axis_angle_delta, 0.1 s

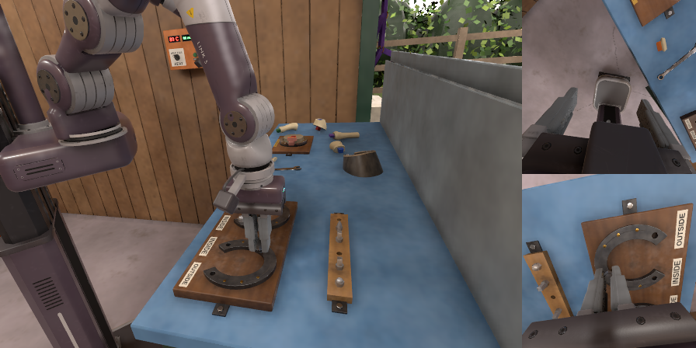R 262 -513 78, 0 0 -100, -72 70 0, 12. L 508 113 238, 0 0 -100, 0 -100 0, 94. Base. Camera 73 -873 390, 45 80 -40, 85 -52 -8

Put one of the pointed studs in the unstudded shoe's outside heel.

right position: -4.4 1.6 -0.1; rotation: 0.02 0.01 1.00 23.7; gripper: 0.0
left position: 0.0 0.0 0.0; rotation: -0.47 -0.88 0.00 0.1
base: 0.0 0.0 0.0
